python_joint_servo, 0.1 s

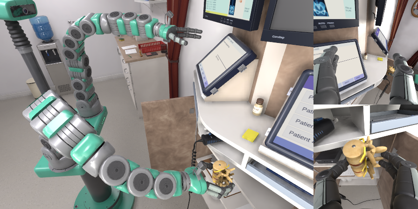R joints 27 13 14 24 82 14 -44, 774 -476 305, 90 27 -34, 29 -96 0, 68, tips 0 -44 146, 12 43 147, -12 39 147. L joints -8 3 -7 21 84 8 17, 729 -94 699, 82 -54 -17, -55 -83 0, 126, tips 0 75 146, 12 -74 147, -12 -74 147. Camera 585 -847 878, -3 83 -55, 100 -2 -8
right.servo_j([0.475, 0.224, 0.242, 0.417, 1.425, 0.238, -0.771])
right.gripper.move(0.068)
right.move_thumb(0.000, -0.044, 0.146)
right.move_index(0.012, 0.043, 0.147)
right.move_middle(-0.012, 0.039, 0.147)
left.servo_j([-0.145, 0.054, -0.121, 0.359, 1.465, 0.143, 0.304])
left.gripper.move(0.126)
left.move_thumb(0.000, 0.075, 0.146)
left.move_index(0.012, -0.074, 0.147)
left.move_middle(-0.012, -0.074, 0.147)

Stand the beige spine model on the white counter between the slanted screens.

right.servo_j([0.510, 0.188, 0.211, 0.428, 1.392, 0.238, -0.667])
right.gripper.move(0.054)
right.move_thumb(0.000, -0.033, 0.145)
right.move_index(0.012, 0.039, 0.147)
right.move_middle(-0.012, 0.025, 0.145)
left.servo_j([-0.147, 0.054, -0.120, 0.360, 1.467, 0.142, 0.300])
